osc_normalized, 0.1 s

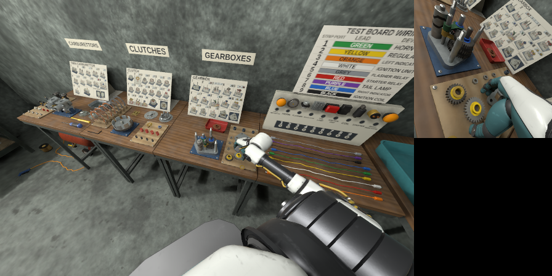R 408 -450 44, 0 -1 -100, 98 -17 0, 71, tips 15 5 124, 23 89 126, 6 92 125, -10 41 66, -21 40 59. Base. Head -29 46. Camera 62 -44 688, 61 -33 -72, -48 -88 0

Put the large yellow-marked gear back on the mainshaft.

[0.001, -0.002, -0.018, 0.004, 0.001, -0.001, -0.33, 0.000, 0.000, 0.000, 0.000, 0.000, 0.000, 0.000, -0.018, 0.000, 0.000, 0.000, 0.000, 0.000, 0.000, 0.000, 0.000, 0.000, 0.000, 0.000, 0.000]
